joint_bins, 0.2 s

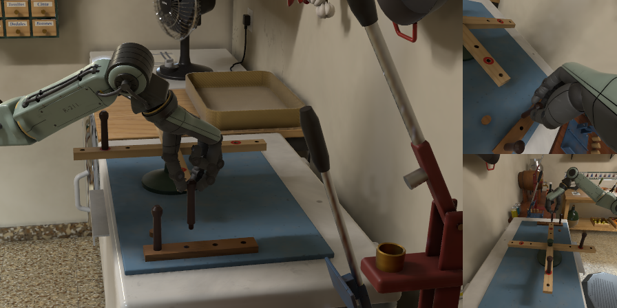R joints 17 23 96 26 -92 -40, 665 -66 148, 0 0 -100, 86 52 0, 11, tips 20 39 148, 31 68 150, 8 72 150, -14 52 67. Torso joints 739. Base. Camera 758 -1337 681, -1 94 -35, 100 2 3

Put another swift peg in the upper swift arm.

111 130 131 120 130 144 0 128 128 128 128 128 128 128 128 128 128 128 128 128 128 128 128
